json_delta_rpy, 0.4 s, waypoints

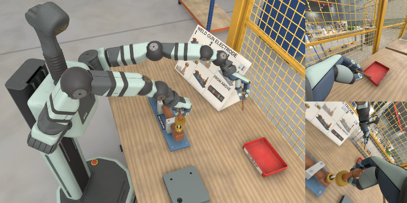R 520 55 1091, 1 2 -100, 87 50 1, 11, tips 12 25 104, 20 50 105, 5 48 105, -9 36 47. L 770 224 1071, 17 -68 -71, -97 -25 1, 0, tips 12 -33 105, 21 -46 106, 5 -41 105, -8 -35 52. Base. Camera 580 -648 1909, -17 66 -73, 97 23 -2

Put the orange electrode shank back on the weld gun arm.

{"right": {"position": {"x": -3.4, "y": 17.4, "z": -0.7}, "rotation": {"roll": 0.0, "pitch": -0.4, "yaw": 0.0}, "grip": 0.00, "thumb": {"thumb_x": 3.0, "thumb_y": 15.0, "thumb_z": -5.0}, "index": {"index_x": -2.0, "index_y": -11.0, "index_z": -4.0}, "middle": {"middle_x": -0.3, "middle_y": -5.5, "middle_z": -2.8}, "ring": {"ring_x": 0.0, "ring_y": 0.0, "ring_z": -0.1}}, "left": {"position": {"x": -0.1, "y": -0.8, "z": 0.4}, "thumb": {"thumb_x": 2.2, "thumb_y": -5.2, "thumb_z": -1.5}, "index": {"index_x": -1.4, "index_y": 4.9, "index_z": -1.6}, "middle": {"middle_x": -0.1, "middle_y": 0.8, "middle_z": -0.4}, "ring": {"ring_x": 0.0, "ring_y": 0.5, "ring_z": 0.3}}, "base": {"forward": -0.1, "left": -0.1, "turn_left": 0.0}}
